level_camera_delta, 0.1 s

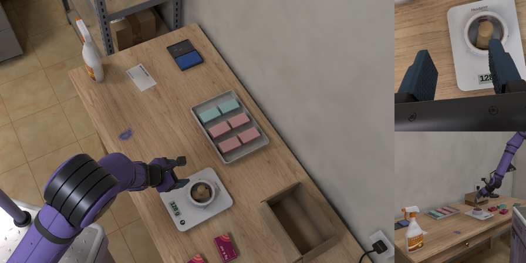R 2 1214 525, 64 68 35, 47 1 -88, 60. Camera 1415, 4 87 49, 100 -5 0

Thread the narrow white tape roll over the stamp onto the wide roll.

done
